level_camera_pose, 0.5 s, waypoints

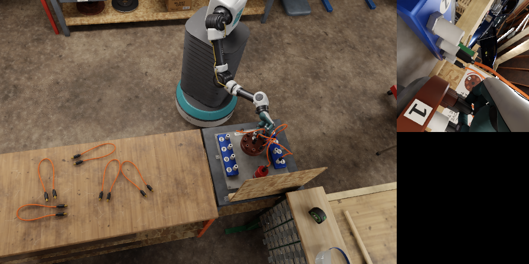R 478 1395 688, -50 16 -85, 86 1 -50, 0, tips 18 41 105, 19 50 108, 6 47 62, -10 43 56, -22 42 51. Base. Camera 2387, 9 89 45, 100 -10 0
R619849422450516415586501450000t500500500i500500500m500500500r500500500l500500500 B500500500

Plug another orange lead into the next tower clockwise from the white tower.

R620848422450517415586500449000t502513492i503491490m500497506r500500502
